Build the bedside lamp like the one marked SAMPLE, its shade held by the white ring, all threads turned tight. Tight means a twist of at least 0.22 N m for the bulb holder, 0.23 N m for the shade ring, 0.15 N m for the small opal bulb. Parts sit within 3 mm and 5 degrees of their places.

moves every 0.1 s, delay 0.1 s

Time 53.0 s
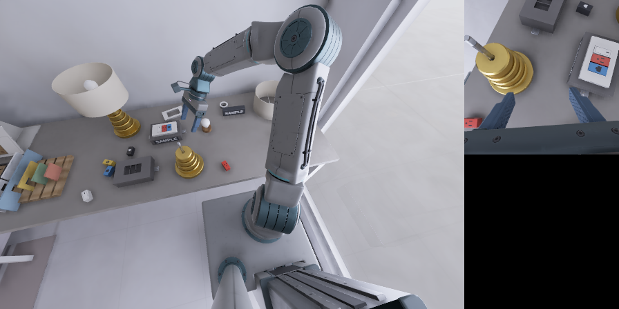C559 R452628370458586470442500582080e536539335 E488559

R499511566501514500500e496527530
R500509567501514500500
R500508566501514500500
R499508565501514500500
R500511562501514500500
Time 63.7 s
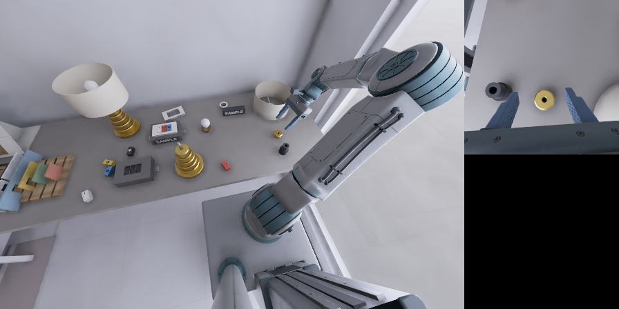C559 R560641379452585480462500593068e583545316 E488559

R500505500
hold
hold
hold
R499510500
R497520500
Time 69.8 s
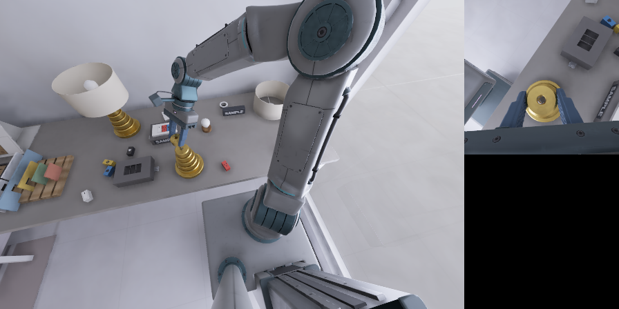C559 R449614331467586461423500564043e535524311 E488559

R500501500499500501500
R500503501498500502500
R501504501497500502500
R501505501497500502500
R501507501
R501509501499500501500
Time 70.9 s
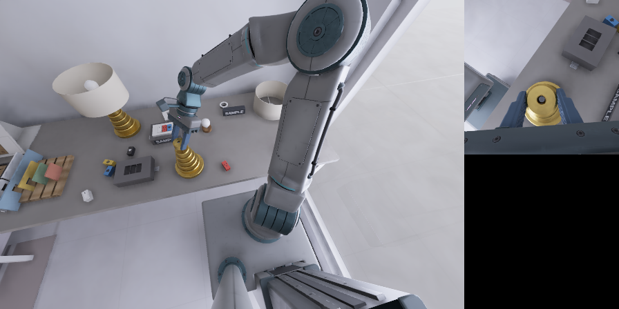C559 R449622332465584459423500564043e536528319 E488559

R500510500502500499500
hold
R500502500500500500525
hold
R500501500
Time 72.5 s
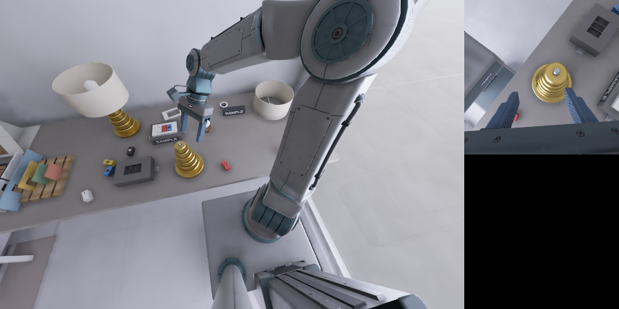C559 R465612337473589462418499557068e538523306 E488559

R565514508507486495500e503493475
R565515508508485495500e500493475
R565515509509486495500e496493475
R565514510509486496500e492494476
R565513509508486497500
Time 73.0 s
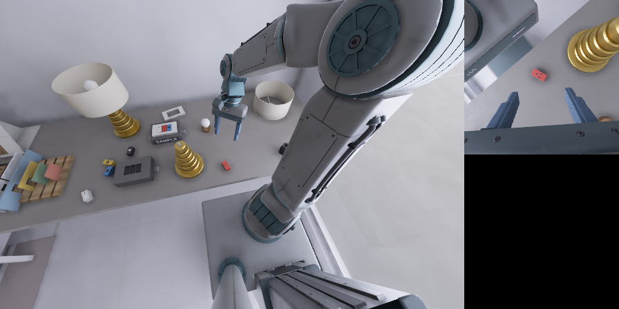C559 R501620343489595472406499534068e539519291 E488559

R565513510508486497500
R565513510509486497500
R564512510510485498500
R564511511510485498500
R564510512509486498500
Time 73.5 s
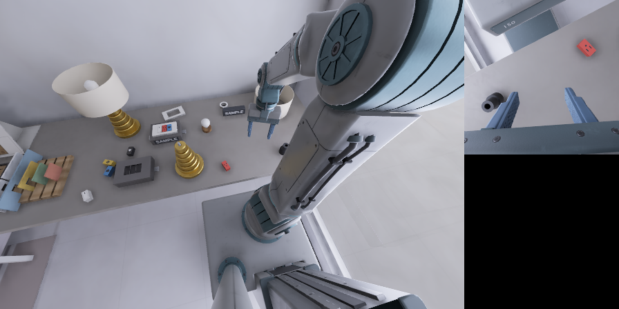C559 R530626348497599484401499512068e536518286 E488559

R563511511509486499500
R561514510509487500500e530504501
R551520509508489500500e539507503
R538524508506491500500e541509506
R522525505504494500500e534509509
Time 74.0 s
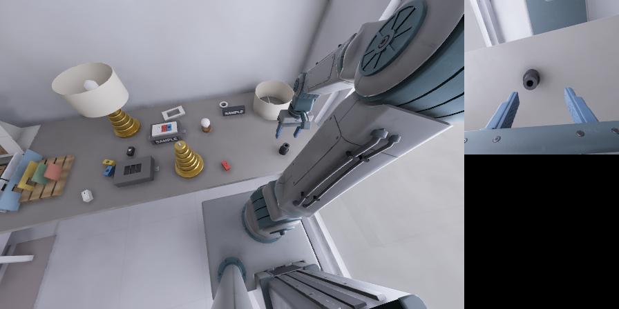C559 R559633353499600497401499490068e547519286 E488559

R510523503e525507509
R503514501e513504506
hold
R499500500
hold
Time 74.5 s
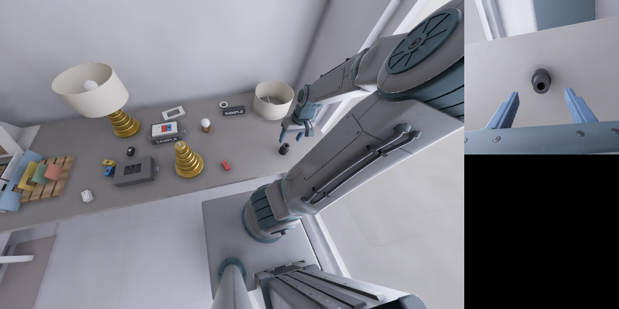C559 R564641354500600500401499486068e558522290 E488559

R500502500
R500512501
R500525501
R500535502
R500537501
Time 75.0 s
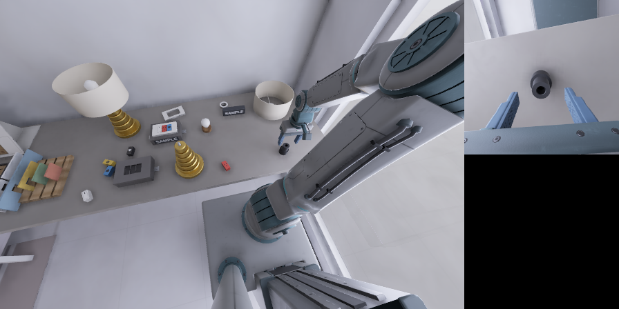C559 R564649354500600500401499486068e564526295 E488559

R499534500
R499529500
R500520500
R500513500e506506509
Re504503504
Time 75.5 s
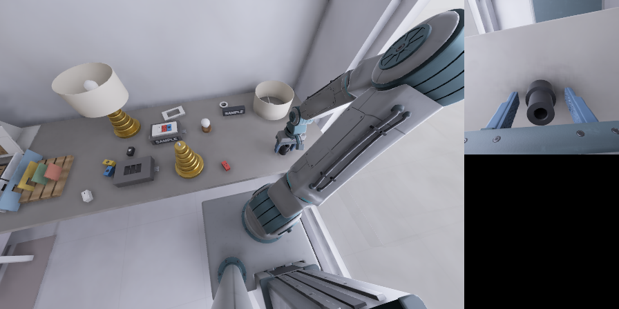C559 R564663354500600500401500486068e570531305 E488559

R500502500
hold
R500500500500500499496
hold
R500500500500500500496
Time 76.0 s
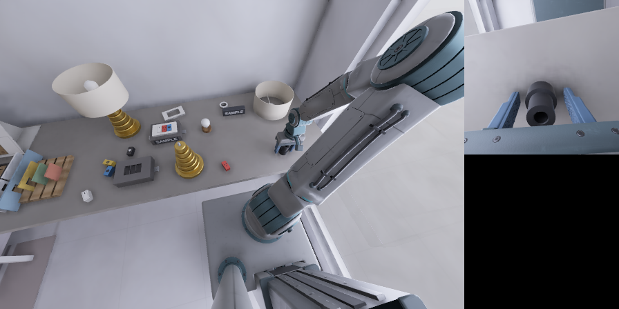C559 R564663354500600500401500486064e571532306 E488559

hold
R500500500500500500496
hold
R500500500500500500496
hold
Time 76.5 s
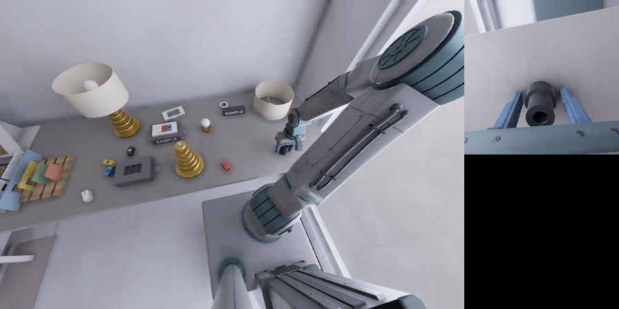C559 R564663354500600500401500486052e571532306 E488559

R500500500500500500496
hold
R500500500500500500496
hold
R500500500500500500496
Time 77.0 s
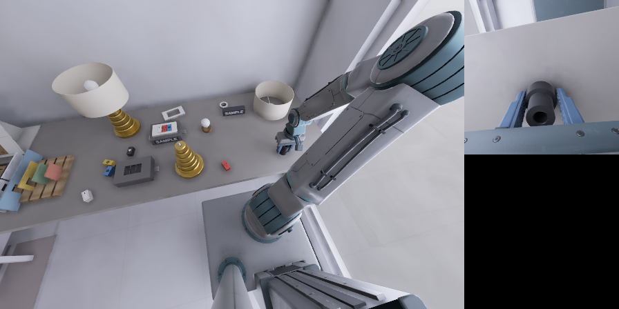C559 R564663354500600500401500486044e571532306 E488559

hold
R500499500500500500496
hold
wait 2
R499487500500499500500
R497474500500497500500
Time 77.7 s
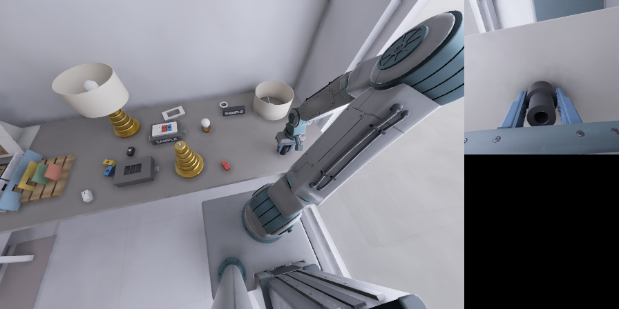C559 R564663354500600500401500486041e571532306 E488559

R488466499501488500500
R478466499500477500500
R469469500500466500500e484489479
R462474500500459500500e489492483
R459479499500455501500e492495488
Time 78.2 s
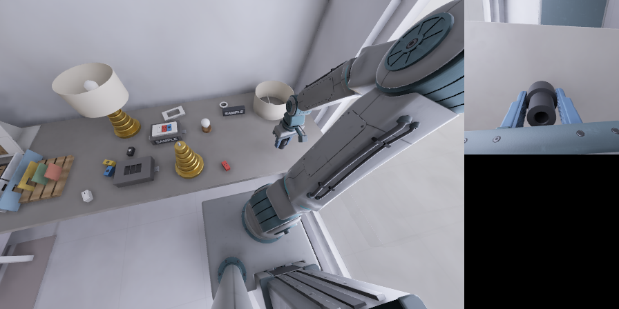C559 R554647354501600501413501451041e562524293 E488559

R458482498500454501500e495497492
R458483498500454501500e500499495
R459484497500454500500e506502498
R459484497500454500500e511505501
R459484496500454500500
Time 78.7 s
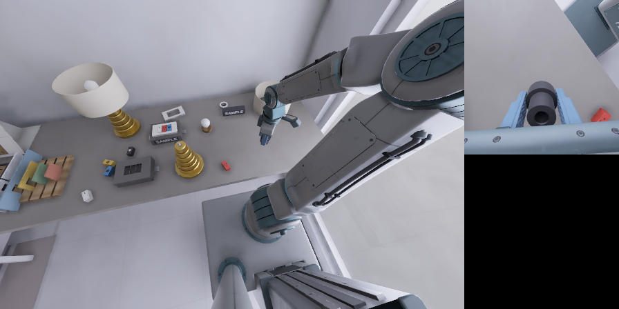C559 R532638353500600501476501403041e562524290 E488559

R459483495500454500500
R459483493499455500500
R460483492499455501500
R460483491500454501500
R460483490500454500500
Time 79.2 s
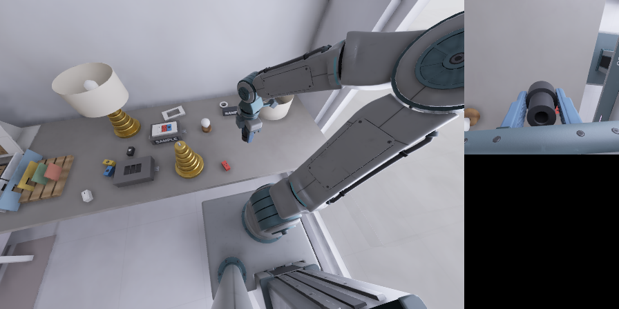C559 R511629349500600500555500416041e570529298 E488559

R460482489500455500500
R460482487499455500500
R461482486500454500500e496511531
R461482485500454500500e491510531
R461482483500455500500e487510532
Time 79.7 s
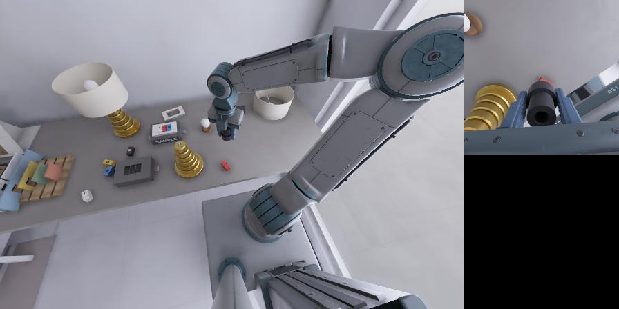C559 R493620343500600500597500475041e570533311 E488559

R461481483499455500500e483511534
R461481483499454500500e479511534
R461482482499454500500
R462483481500455500500
R463486481500456501500
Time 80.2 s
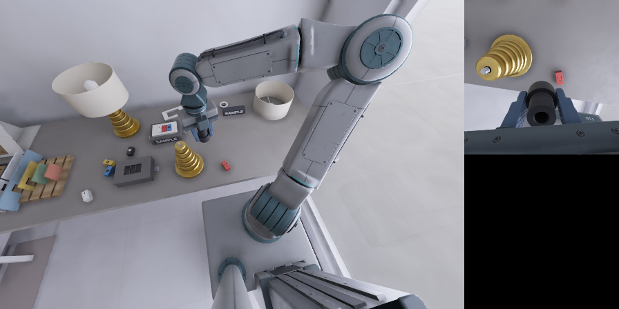C559 R473611334501600500584499554041e560539327 E488559

R464490482500458501500
R470499486500465500500
R478509489500474500500
R488517493499484500500
R495518497500493500500
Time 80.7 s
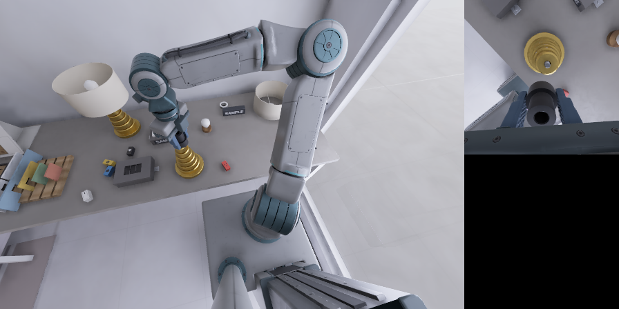C559 R456609325500600500530500595041e542546342 E488559

R499513499500498500500
hold
hold
hold
R495500509
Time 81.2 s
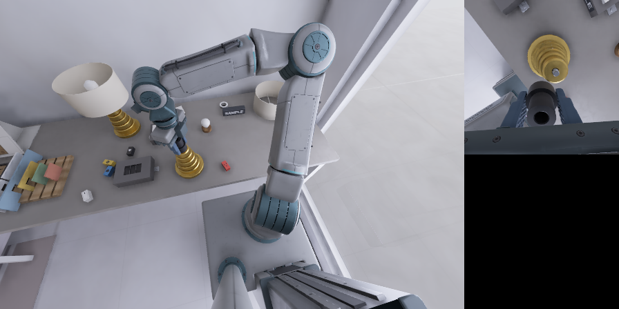C559 R455614324500600500526500597041e541547343 E488559

R490502518
R488503521
R491504518
R495505510
R498506504
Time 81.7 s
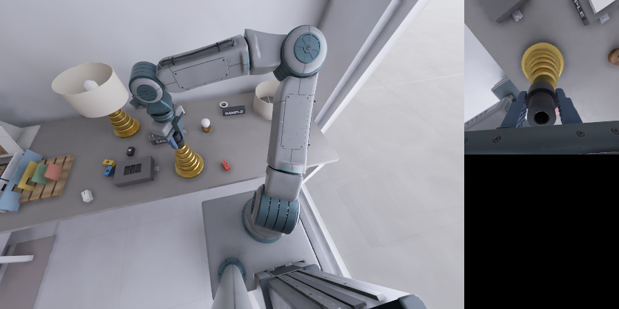C559 R451615332501600500526500596041e538549345 E488559

R500508500
R500509499
R500510499
hold
hold
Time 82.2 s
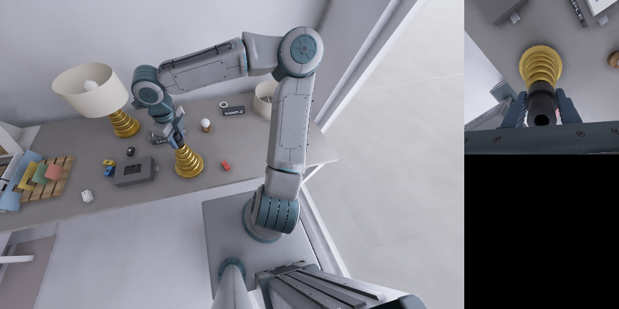C559 R451617333500600500526500596041e537550346 E488559

R501498500
R501491500500500500506
R505488498
R510490497
R514495496
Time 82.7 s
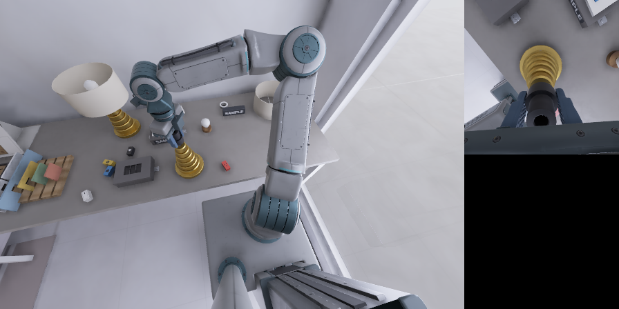C559 R452614332500600501526500596041e540549344 E488559

R516498496
R517499495
R515500496
R509500497
hold
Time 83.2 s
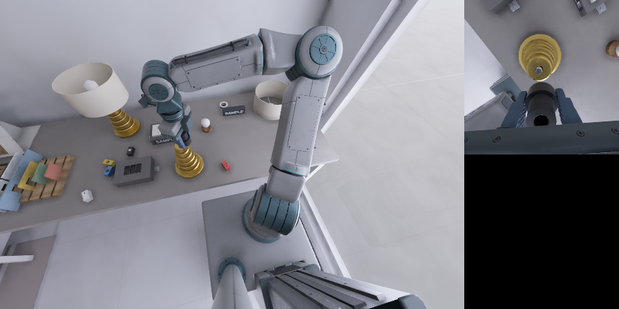C559 R459613330500600501526500596041e546548343 E488559

hold
hold
R491502503
R481505505
R476507506
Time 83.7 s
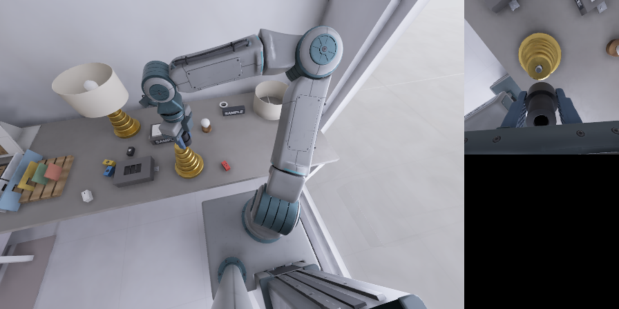C559 R456614331500600500526500596041e543548344 E488559

R479507505
R488507503
R496507501
R500509501
R500509500
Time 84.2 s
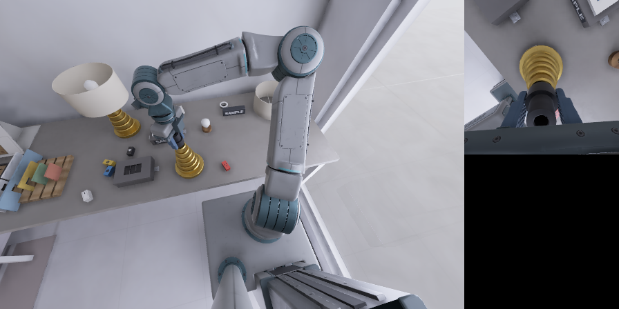C559 R451618333500600500526500596041e537550346 E488559

R500507500
hold
hold
R501502500500523500500
R501502500500546500500
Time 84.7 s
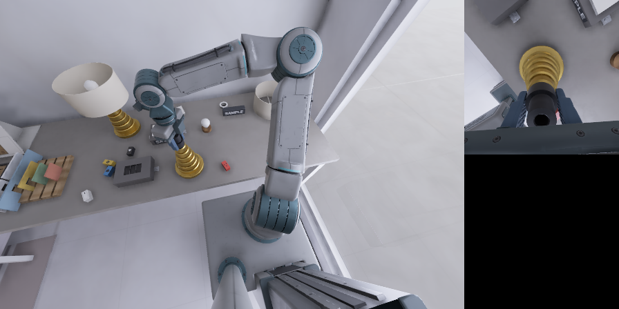C559 R450619332500600500536500593041e537548344 E488559

R501502500500558500500
R501502500500559500500
R501502500500560499500
R501502500500560499500
R501502500500560500500
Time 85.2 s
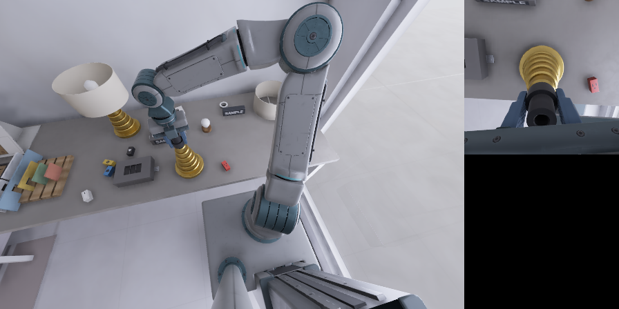C559 R450619332500600500599500517041e534534328 E488559

R501502500500560500500
R502502500500560499500
R502502500500560499500
R502502500500560499500
R502502500500560499500e487490475
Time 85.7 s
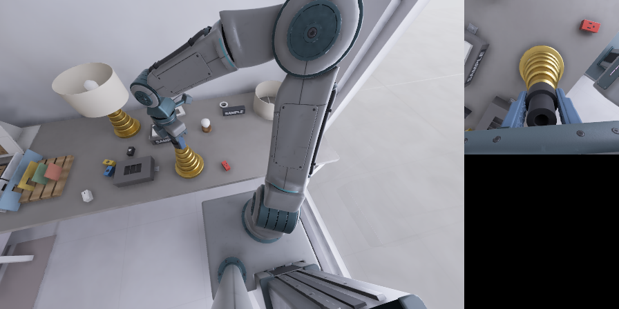C559 R450619333499600500572500430041e529525313 E488559

R502502500500560499500
R502502500500560499500
R502502500500560499500
R502502500500560499500
R502502500500560499500
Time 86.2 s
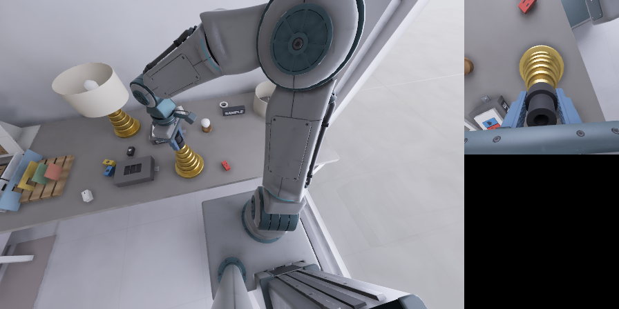C559 R450619333499600500476500403041e523521302 E488559

R502502500500560499500
R502502499500560499500
R502502499500559499500
R502502499500559499500e497500497
R502502499500560499500
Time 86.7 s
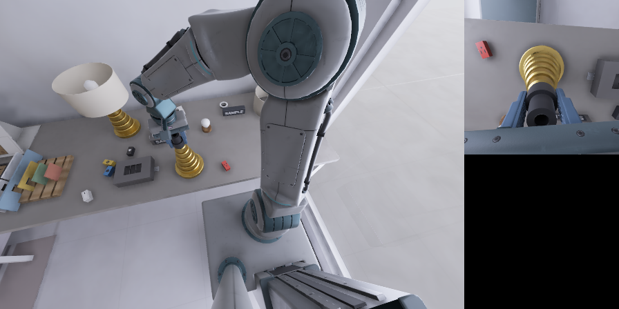C559 R450619333499600500404500472041e520520296 E488559

R502502499500560499500
R502502499500560499500
R502502499500560499500
R502502499500556499500
R502502499500537499500
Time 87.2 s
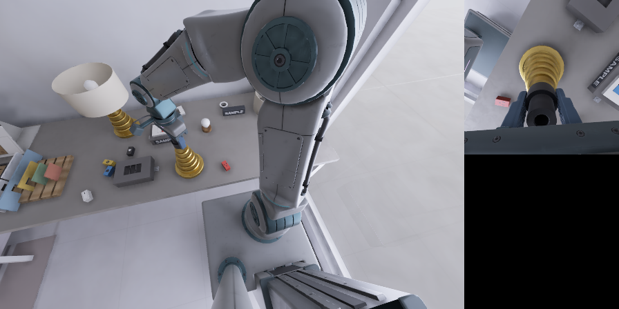C559 R450619333499600500428499569041e518520294 E488559

hold
hold
hold
R501502500500501499510
hold
